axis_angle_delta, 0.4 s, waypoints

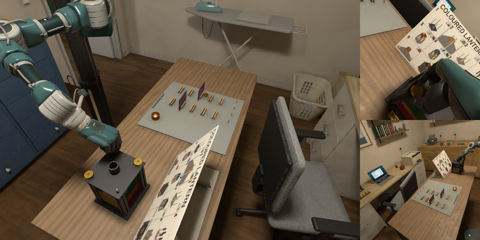R 122 -669 184, 0 -1 -100, 98 -20 0, 10, tips 13 30 124, 15 64 125, 7 44 63, -10 42 56, -22 42 51. Base. Camera 289 -1145 769, 10 71 -70, 99 -13 2

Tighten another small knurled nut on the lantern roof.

position: -0.1 0.0 0.0; rotation: 0.06 0.08 -1.00 2.3; gripper: 0.0; thumb: 0.8 2.1 -0.7; index: 0.3 -2.1 -0.8; middle: 0.0 0.0 0.1; ring: 0.0 0.0 0.0; little: 0.1 0.0 0.0
base: 0.0 0.0 0.0
